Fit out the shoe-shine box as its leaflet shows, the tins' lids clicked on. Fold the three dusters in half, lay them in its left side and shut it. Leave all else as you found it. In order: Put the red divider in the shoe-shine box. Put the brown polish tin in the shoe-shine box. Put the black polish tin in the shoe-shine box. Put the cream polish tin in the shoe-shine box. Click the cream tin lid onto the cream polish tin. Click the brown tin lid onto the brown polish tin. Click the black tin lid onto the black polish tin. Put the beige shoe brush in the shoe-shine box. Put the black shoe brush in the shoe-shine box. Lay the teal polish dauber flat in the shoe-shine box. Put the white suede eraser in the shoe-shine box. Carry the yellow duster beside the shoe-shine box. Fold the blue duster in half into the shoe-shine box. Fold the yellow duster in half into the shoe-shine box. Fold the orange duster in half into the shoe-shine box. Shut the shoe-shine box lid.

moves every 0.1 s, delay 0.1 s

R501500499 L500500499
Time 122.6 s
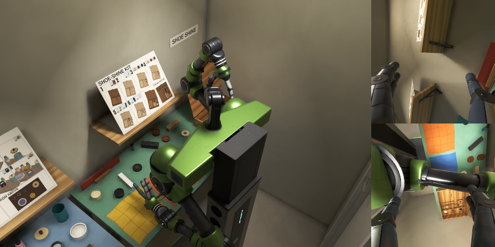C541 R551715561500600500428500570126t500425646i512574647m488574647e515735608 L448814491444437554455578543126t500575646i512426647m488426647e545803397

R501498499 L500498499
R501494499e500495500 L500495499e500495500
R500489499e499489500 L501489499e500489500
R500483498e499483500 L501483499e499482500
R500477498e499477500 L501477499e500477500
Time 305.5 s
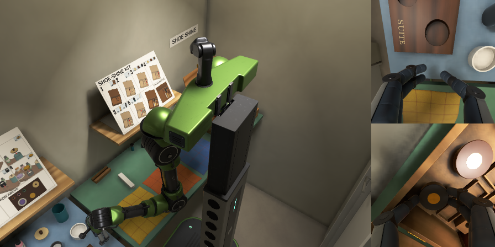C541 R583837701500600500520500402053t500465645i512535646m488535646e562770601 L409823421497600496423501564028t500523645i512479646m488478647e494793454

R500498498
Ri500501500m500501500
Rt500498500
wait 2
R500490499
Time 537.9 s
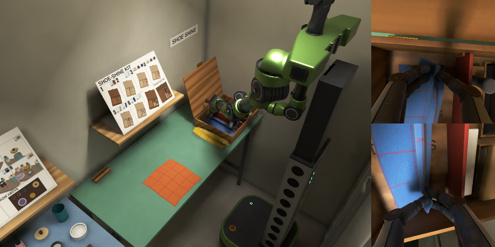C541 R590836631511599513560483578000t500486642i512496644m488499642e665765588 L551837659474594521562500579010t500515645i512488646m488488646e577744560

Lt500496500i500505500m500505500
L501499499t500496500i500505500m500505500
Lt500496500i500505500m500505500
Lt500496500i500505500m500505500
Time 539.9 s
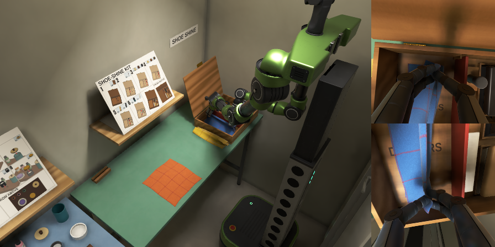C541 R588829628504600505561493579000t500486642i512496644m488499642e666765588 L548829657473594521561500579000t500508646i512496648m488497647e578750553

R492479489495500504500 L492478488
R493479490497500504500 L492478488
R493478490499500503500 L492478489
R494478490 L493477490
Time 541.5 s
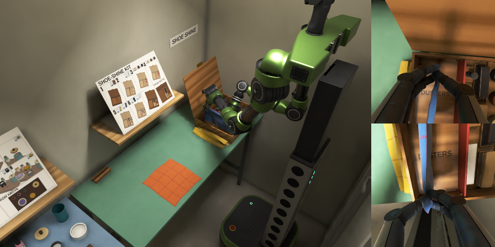C541 R582812621497600503561500579000t500486642i512496644m488499642e667765587 L543811649473594521561500579000t500508646i512496648m488497647e578755543

R500499497 L500500499
hold
hold
hold
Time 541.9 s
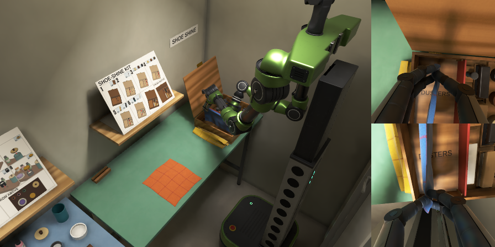C541 R582812621497600503561500579000t500486642i512496644m488499642e667765587 L543811649473594521561500579000t500508646i512496648m488497647e578755543

hold
hold
hold
hold
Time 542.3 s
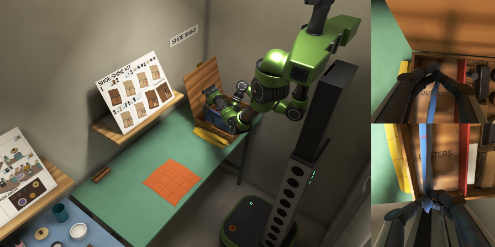C541 R582812621497600503561500579000t500486642i512496644m488499642e667765587 L543811649473594521561500579000t500508646i512496648m488497647e578755543

hold
hold
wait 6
R498500496 L499499497
R496500493 L496499494
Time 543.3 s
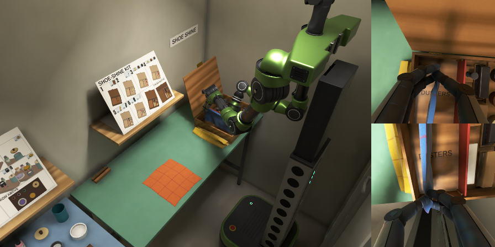C541 R582812620497600503561500579000t500486642i512496644m488499642e667765587 L543811649473594521561500579000t500508646i512496648m488497647e578755543

R493500490 L493499490
R491499487 L490499487
R489499486 L489500485
R489499485499500500500 L489500485
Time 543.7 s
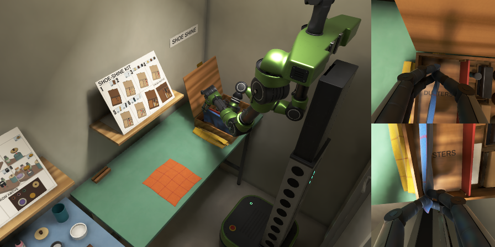C541 R579812617497600503561499579000t500486642i512496644m488499642e667765587 L540811646473594521561500579000t500508646i512496648m488497647e578756540

R489501485 L489501485
R490502486 L489501486
R491506487 L490505487
R493509489 L492508489
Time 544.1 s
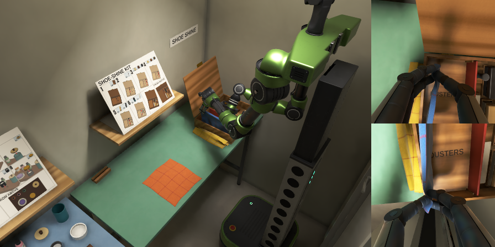C541 R575813612498600502561500579000t500486642i512496644m488499642e666765588 L536813641473594521561500579000t500508646i512496648m488497647e578757537

R496513493500500500500 L495512492
R499515496 L497515495
R501515500499500499500 L501516499
R504514503498500499500 L503514503
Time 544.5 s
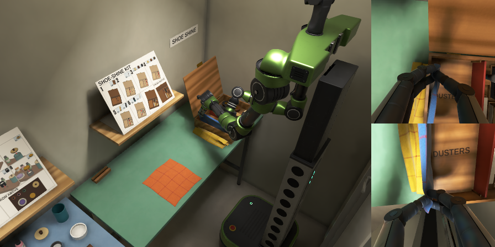C541 R574817611498600502561500579000t500486642i512496644m488499642e665765588 L535817639473594521561500579000t500508646i512496648m488497647e577757536

R507510507497500500500 L507510507499500501500
R510507510497500500500 L509506511
R511505512497500501500 L511505512498500502500
R511505512497500501500 L511505512498500502500
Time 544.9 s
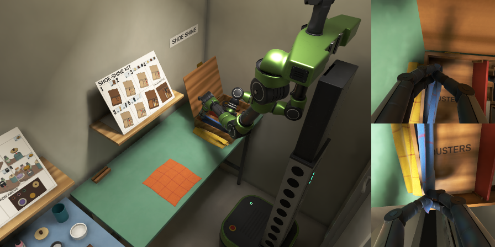C541 R577820614498600498561503579000t500486642i512496644m488499642e665765588 L537820642472594519561502579000t500508646i512496648m488497647e578756539

R511506512 L511506512497501502500
R510508511498500502500 L510507511497500502500
R510509510498500502500 L510509511497500502500
R509510509497500502500 L509509510498500502500
